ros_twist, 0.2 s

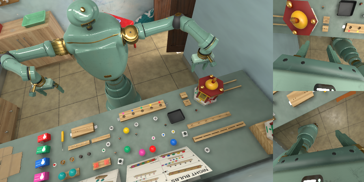R 337 -320 309, -1 0 -100, 0 -100 0, 110. L 328 630 308, 1 2 -100, 1 -100 -2, 59. Base. Camera 858 261 1042, -51 -4 -86, 11 99 -11

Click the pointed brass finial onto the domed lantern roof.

right_twist: {linear: {x: 0.000, y: 0.000, z: 0.000}, angular: {x: 0.00, y: 0.00, z: 0.00}}
right_gripper: {position: 0.110}
left_twist: {linear: {x: -0.006, y: -0.014, z: -0.001}, angular: {x: -0.01, y: 0.02, z: 0.00}}
left_gripper: {position: 0.059}
cmd_vel: {linear: {x: 0.000, y: 0.000}, angular: {z: 0.00}}
